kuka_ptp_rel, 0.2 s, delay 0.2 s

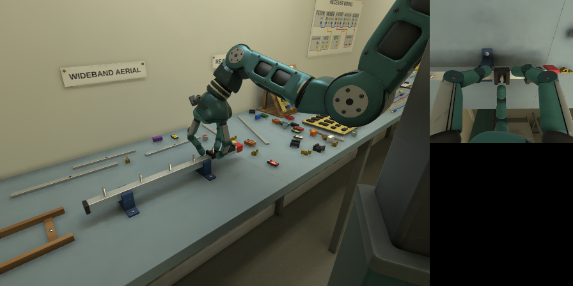R joints -66 14 91 32 -80 127, 197 409 64, 1 1 -100, 50 -86 0, 39, tips 0 -29 151, 25 14 151, -23 13 151. Torso joints 799. Base. Camera -344 186 368, 84 34 -44, 37 -93 0

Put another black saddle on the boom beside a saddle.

PTP_REL {A1 -0.05, A2 0.05, A3 1.31, A4 -0.13, A5 -1.12, A6 0.76}
GRIP(42.0)
